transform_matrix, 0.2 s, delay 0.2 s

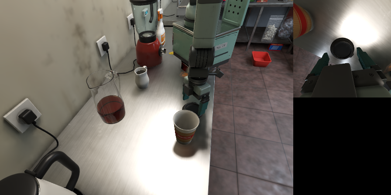R 247 271 45, 0 0 -100, 0 -100 0, 91. Camera 585 618 534, -26 -68 -68, -89 44 -9
matrix: 1.000 -0.001 0.000 0.247 -0.001 -1.000 0.000 0.271 0.000 0.000 -1.000 0.045; gripper: 0.091

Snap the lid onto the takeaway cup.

matrix: 1.000 0.000 0.000 0.247 0.000 -1.000 0.000 0.271 0.000 0.000 -1.000 0.021; gripper: 0.085
